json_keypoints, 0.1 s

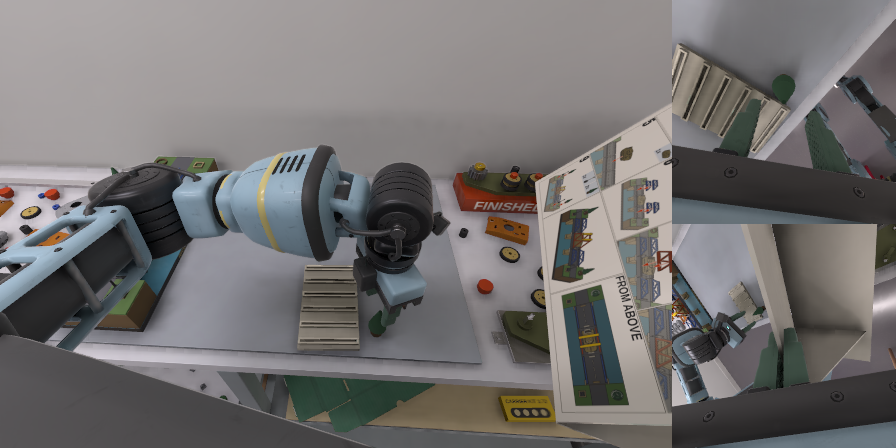R 479 -365 1256, 5 51 -86, -7 -86 -51, 3. L 398 18 965, -1 0 -100, -82 -57 1, 46. Base. Head 15 46. Camera 138 21 1403, 67 18 -72, 26 -97 0
{"right": {"points": [472.8, -426.0, 1358.8, 480.2, -355.2, 1261.5, 478.5, -374.7, 1249.9]}, "left": {"points": [399.0, 18.1, 1084.9, 370.9, -1.0, 965.1, 425.3, 37.0, 964.6]}, "base": [0.0, 0.0, 0.000], "head": [0.262, 0.803]}

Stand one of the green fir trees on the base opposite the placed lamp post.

{"right": {"points": [472.6, -426.4, 1359.2, 480.1, -355.0, 1262.3, 478.4, -374.9, 1250.3]}, "left": {"points": [400.2, 17.4, 1078.9, 372.1, -1.7, 959.1, 426.5, 36.3, 958.7]}, "base": [0.0, -0.1, 0.000]}
